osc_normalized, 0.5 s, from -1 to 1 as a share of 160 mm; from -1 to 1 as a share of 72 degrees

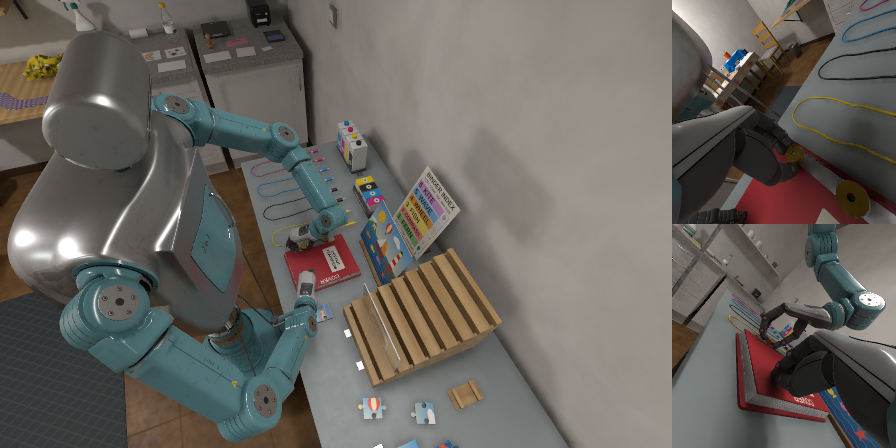R 325 35 36, 9 50 -86, 16 84 51, 0, tips 15 49 121, 24 51 126, 6 54 126. L 309 162 46, 0 1 -100, 99 -12 0, 23, tips 12 -29 124, 23 -69 126, 6 -65 124. Base. Camera 362 -462 1020, 6 59 -80, 100 -8 1

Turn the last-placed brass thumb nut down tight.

[0.000, 0.000, 0.000, 0.000, 0.000, 0.000, 1.00, 0.000, 0.000, 0.000, 0.000, 0.000, 0.000, 0.000, 0.000, 0.000, -0.002, -0.001, 0.000, 0.002, -0.003, 0.825, 0.30, 0.012, 0.029, -0.002, 0.006, 0.003, -0.006, 0.000, -0.016, 0.005, 0.000, 0.000, 0.000]
